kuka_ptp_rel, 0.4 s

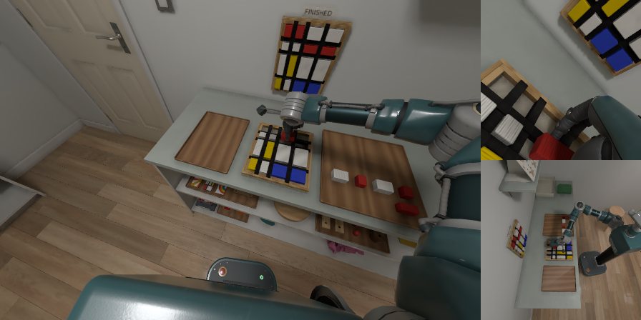R joints 98 36 -113 97 54 -70 81, 618 -131 76, -3 -14 -99, 98 -18 -1, 24, tips 15 27 124, 24 66 125, 6 66 126, -10 43 56, -22 42 51. Torso joints 643. Base. Camera 127 6 554, 58 7 -81, 12 -99 0

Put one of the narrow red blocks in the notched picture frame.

PTP_REL {A1 -0.95, A2 -0.69, A3 -0.04, A4 -0.99, A5 -0.61, A6 0.45, A7 0.28}
GRIP(8.8)
